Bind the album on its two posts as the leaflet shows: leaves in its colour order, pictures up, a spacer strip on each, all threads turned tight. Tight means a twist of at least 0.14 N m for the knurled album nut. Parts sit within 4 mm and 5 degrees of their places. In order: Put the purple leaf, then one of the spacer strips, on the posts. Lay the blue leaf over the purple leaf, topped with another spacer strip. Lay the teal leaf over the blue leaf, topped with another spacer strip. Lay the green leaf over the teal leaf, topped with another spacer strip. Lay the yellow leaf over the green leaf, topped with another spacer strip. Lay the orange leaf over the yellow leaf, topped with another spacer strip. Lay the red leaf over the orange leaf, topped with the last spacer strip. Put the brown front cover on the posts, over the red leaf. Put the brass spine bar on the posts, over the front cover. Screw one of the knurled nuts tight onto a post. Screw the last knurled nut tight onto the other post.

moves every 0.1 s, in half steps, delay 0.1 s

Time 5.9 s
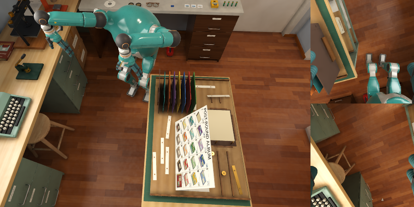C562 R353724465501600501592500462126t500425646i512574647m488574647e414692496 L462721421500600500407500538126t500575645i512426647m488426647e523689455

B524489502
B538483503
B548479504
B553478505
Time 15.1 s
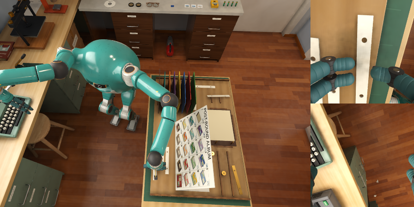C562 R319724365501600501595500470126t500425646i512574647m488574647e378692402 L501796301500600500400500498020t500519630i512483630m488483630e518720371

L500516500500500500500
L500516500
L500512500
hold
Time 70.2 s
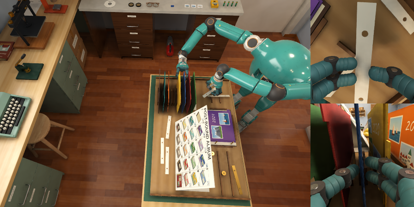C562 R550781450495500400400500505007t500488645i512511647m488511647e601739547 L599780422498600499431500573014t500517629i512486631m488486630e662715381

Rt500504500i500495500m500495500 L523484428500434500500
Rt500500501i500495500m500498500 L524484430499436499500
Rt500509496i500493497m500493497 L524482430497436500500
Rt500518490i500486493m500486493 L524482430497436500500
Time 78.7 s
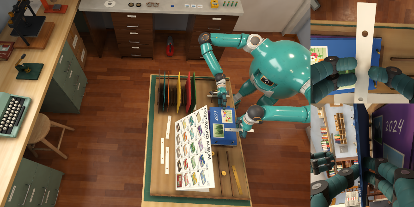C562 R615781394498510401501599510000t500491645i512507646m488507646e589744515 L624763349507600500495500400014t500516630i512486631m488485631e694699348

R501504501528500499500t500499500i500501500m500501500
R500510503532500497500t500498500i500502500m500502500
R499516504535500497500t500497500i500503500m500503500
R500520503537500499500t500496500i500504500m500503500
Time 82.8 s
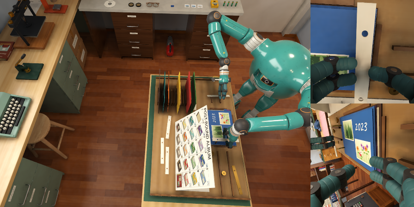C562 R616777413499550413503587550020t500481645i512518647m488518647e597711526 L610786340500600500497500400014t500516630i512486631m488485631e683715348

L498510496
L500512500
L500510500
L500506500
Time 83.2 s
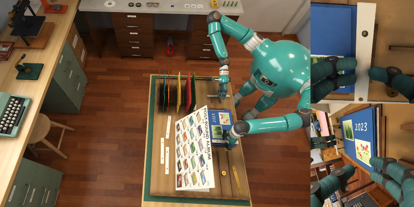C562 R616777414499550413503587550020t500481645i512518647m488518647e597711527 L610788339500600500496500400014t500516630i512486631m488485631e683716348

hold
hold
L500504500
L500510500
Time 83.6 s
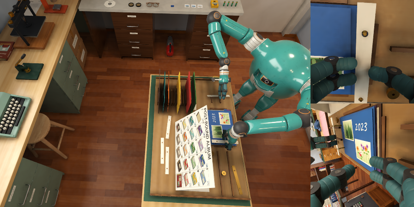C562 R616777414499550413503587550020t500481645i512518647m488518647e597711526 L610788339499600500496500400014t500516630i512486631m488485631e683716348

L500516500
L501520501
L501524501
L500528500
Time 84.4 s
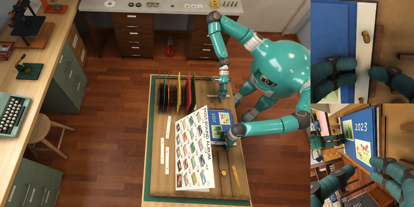C562 R616777414499550413503587550020t500481645i512518647m488518647e597711526 L610796339499600500496500400014t500517630i512486631m488486631e682720347

Lt500502499i500497500m500497500
Lt500503499i500496500m500496500
Li500496501
hold
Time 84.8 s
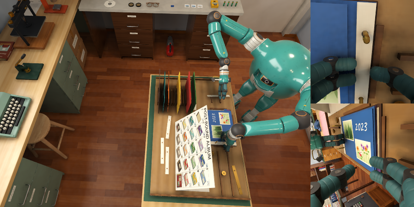C562 R616777413499550413503587550020t500481645i512518647m488518647e597711526 L610797339499600500496500400018t500519629i512484630m488484630e682720347

Li500497501m500497501
Li500496502m500497501
hold
Li500496502m500497501
Li500496502m500497501
Li500495503m500497502
L501498501t500499500i500498501m500498501
L506476503t500497499i500501500m500501500
L514452502t500496499i500503499m500503499
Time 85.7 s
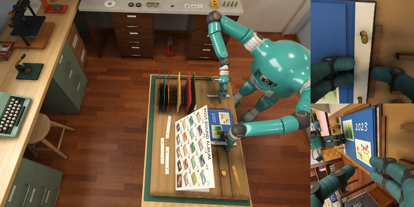C562 R616777413499550413503587550020t500481645i512518647m488518647e597711527 L610796339500600500496500400021t500520629i512482631m488481631e683719347

L538434500e539450484
L561430499e563440476
L578424501t500501501m500501500e580438473
L586422504501498499500t500501501i500499501m500500501e590444474
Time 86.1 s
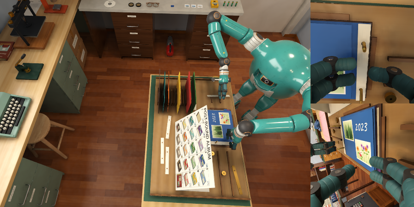C562 R616777414499550413503587550020t500481645i512518647m488518647e597711527 L620782339499600499496499400014t500516628i512485630m488484630e696707342

L591420502e591450478
L589420501e591458484
L589420501
L591422502e588490481
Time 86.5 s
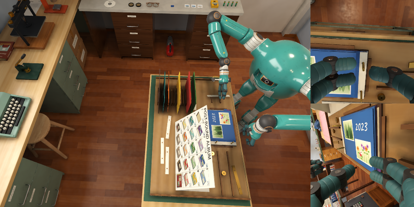C562 R616777414499550413503587550020t500481645i512518647m488518647e597711527 L639765340499600499497499400016t500517629i512484631m488484631e716698338

L589420504503502497500e586508478
L589420501e580508484
L586422501e572508490
L582426503e563510493
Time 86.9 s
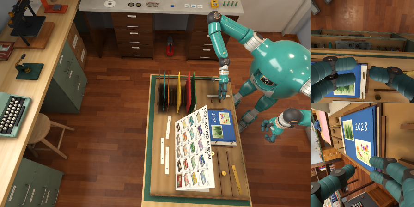C562 R616777413499550413503587550020t500481645i512518647m488518647e597711527 L658748340499600500496500400016t500517629i512484631m488484631e734699334

L567440502
L548456501
L524476501
L508492500
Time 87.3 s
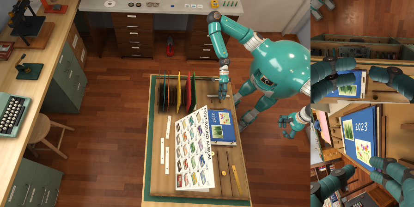C562 R616777413499550413503587550020t500481645i512518647m488518647e597711527 L671736340499600500496500400016t500517629i512484631m488484631e742700334

hold
hold
hold
B497496501
B491490502
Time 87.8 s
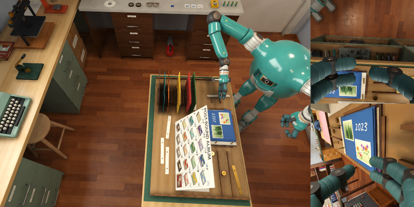C562 R616777414499550414503586550020t500481645i512518647m488518647e597711527 L671736340500600501496501400016t500517629i512484631m488484631e742700335

B485483503
B479476504
B475471506
B473468507
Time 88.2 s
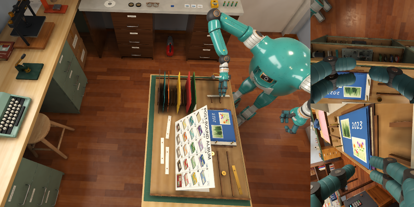C562 R618777423499550414503586550020t500481645i512518647m488518647e598711538 L674736350500600501497501400016t500517629i512484631m488484631e745700347

B472466507
B471466506
B473468506
B476471506
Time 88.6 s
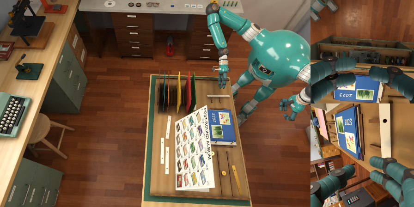C562 R621777440501550413502587550020t500481645i512518647m488518647e598711554 L678736369500600501499501400016t500517629i512484631m488484631e749700367

B480476505
B484482503
B490489502
hold
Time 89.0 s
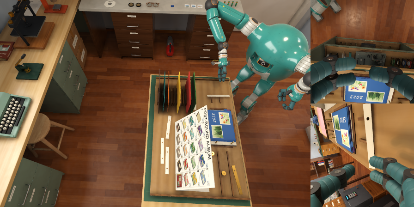C562 R622777452502550413501587550020t500481645i512518647m488518647e598711564 L680736381500600500501500400016t500517629i512484631m488484631e751700378

B500498501
B502495501
B502490501
B502485502
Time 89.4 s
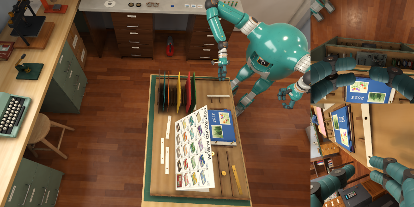C562 R621777452503550414501586550020t500481645i512518647m488518647e596711565 L680736381500600501501501400016t500517629i512484631m488484631e750700380

B502481502
B503478503
B504475504
B505472504
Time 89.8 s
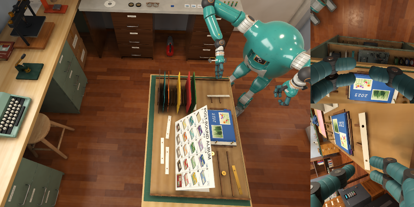C562 R616777457503550414500586550020t500481645i512518647m488518647e589711570 L675736387500600501502501400016t500517629i512484631m488484631e744700386

B505470504
B505467505
B505465505
B506464505
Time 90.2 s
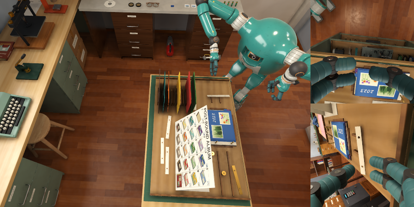C562 R607777465504550414500586550020t500481645i512518647m488518647e578711578 L666736396500600501503501400016t500517629i512484631m488484631e736700396

B506463505
B506462506
B506461506
B506461505
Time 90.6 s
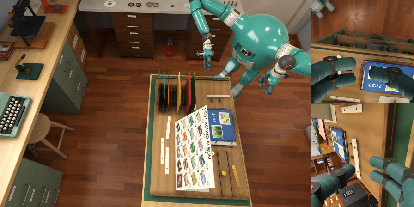C562 R595777475506550414499586550020t500481645i512518647m488518647e565711587 L656736406500600501505501400016t500517629i512484631m488484631e726700408

B506462505
B506463505
B506464505
B506466505
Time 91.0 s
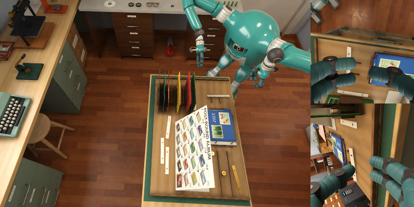C562 R584777484507550414498587550020t500481645i512518647m488518647e552711596 L646736417500600501506501400016t500517629i512484631m488484631e715700419

B505468505
B505471504
B504473504
B504477504
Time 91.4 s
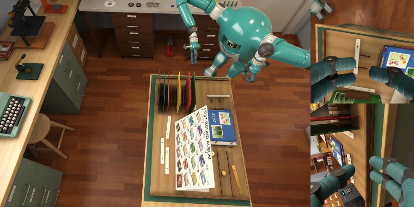C562 R574777492508550414498587550020t500481645i512518647m488518647e541711602 L637736425500600501508501400016t500517629i512484631m488484631e707700428

B503480503
B502484502
B502487502
B502491501
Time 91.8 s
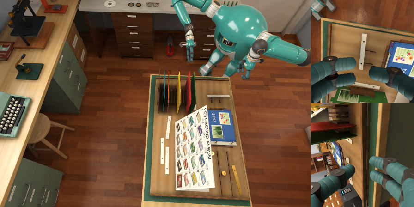C562 R568777496509550414497587550020t500481645i512518647m488518647e535711606 L632736430500600501509501400016t500517629i512484631m488484631e702700433

hold
B500498500
B502498501
B504496501
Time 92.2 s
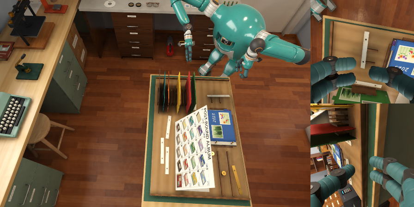C562 R567777497509550414497586550020t500481645i512518647m488518647e534711607 L631736431500600501509501400016t500517629i512484631m488484631e701700434

B507493501
B510490502
B512487503
B514485503
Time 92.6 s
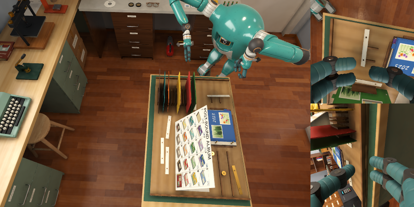C562 R563777497510550414497587550020t500481645i512518647m488518647e528711606 L627736431500600501509501400016t500517629i512484631m488484631e696700434

B516483503
B519481504
B521479504
B523476505
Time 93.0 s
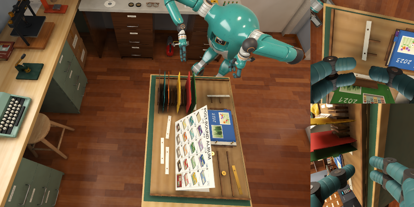C562 R553777496511550414496587550020t500481645i512518647m488518647e516711605 L617736432500600501510501401016t500517629i512484631m488484631e687700435

B525474505
B527473505
B528471506
B530470506
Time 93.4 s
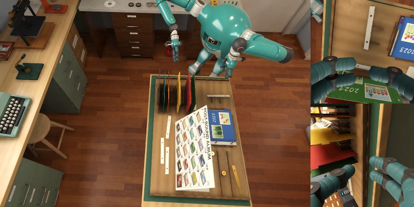C562 R538777496512550414495587550020t500481645i512518647m488518647e499711604 L603736432500600501512501401016t500517629i512484631m488484631e672700437

B532468507
B533466507
B534465507
B535464507
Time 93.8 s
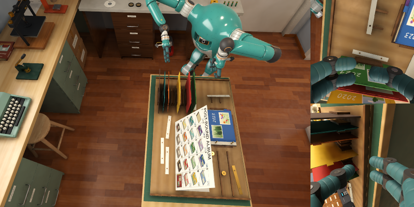C562 R520777494514550415494586550020t500481645i512518647m488518647e478711602 L587736432500600501514501401016t500517629i512484631m488484631e655700438

B536463507
B538462508
B539461508
B539460508
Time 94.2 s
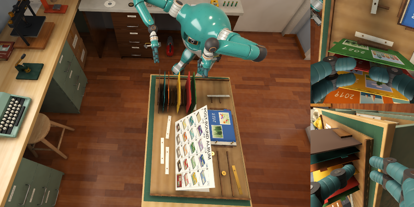C562 R499777492515550415493587550020t500481645i512518647m488518647e455711599 L567736431500600501516501401016t500517629i512484631m488484631e635700439

B539460508
B539460508
B540460508
B540459508
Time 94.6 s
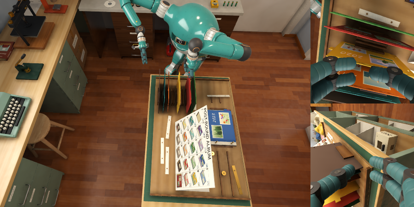C562 R476777490518550415492586550020t500481645i512518647m488518647e430711595 L546736431500600501518501402016t500517629i512484631m488484631e613700440

B540459508
B539460508
B538461508
B538461508
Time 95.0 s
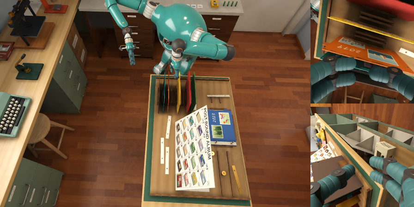C562 R454777487520550416491587549020t500481645i512518647m488518647e405711591 L524736429500600501521501402016t500517629i512484631m488484631e592700440

B538462508
B537463507
B535464507
B534465507
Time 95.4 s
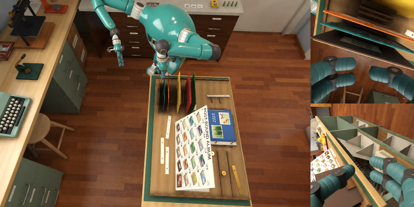C562 R432777483522550416490586549020t500481645i512518647m488518647e381711587 L505736427500600501523501403016t500517629i512484631m488484631e572700440

B533467507
B532468507
B530469506
B528471506
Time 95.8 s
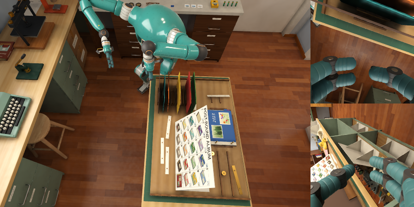C562 R414777480523550417489586549020t500481645i512518647m488518647e361711582 L488736425500600501525501403016t500517629i512484631m488484631e555700439

B526473505
B524475505
B523477505
B521479504
